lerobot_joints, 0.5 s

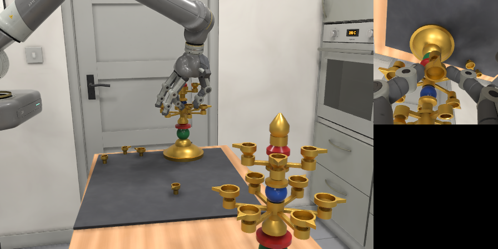R joints -13 41 -19 80 4 83 120, 673 68 217, -10 24 -97, -93 -37 0, 29, tips 0 -28 176, 30 94 176, 0 24 178, -30 95 176. Torso joints 840. Base. Camera 616 -1077 438, 4 97 -25, 100 -5 -2
{"j1.pos": -12.8, "j2.pos": 40.8, "j3.pos": -19.4, "j4.pos": 79.6, "j5.pos": 3.9, "j6.pos": 83.4, "j7.pos": 119.5, "grip.pos": 19, "thumb_x.pos": 0.0, "thumb_y.pos": -27.7, "thumb_z.pos": 175.6, "index_x.pos": 30.3, "index_y.pos": 94.1, "index_z.pos": 176.0, "middle_x.pos": 0.0, "middle_y.pos": 24.1, "middle_z.pos": 177.8, "ring_x.pos": -30.3, "ring_y.pos": 95.4, "ring_z.pos": 176.0, "t1.pos": 840.4, "forward.pos": 0.0, "left.pos": 0.0, "turn_left.pos": 0.0}

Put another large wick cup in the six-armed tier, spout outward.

{"j1.pos": -12.7, "j2.pos": 41.6, "j3.pos": -19.3, "j4.pos": 80.1, "j5.pos": 4.9, "j6.pos": 81.8, "j7.pos": 119.5, "grip.pos": 9, "thumb_x.pos": 0.0, "thumb_y.pos": -20.3, "thumb_z.pos": 173.3, "index_x.pos": 30.3, "index_y.pos": 94.2, "index_z.pos": 175.9, "middle_x.pos": 0.0, "middle_y.pos": 13.3, "middle_z.pos": 174.5, "ring_x.pos": -30.3, "ring_y.pos": 95.5, "ring_z.pos": 175.9, "t1.pos": 840.4, "forward.pos": 0.0, "left.pos": 0.0, "turn_left.pos": 0.0}
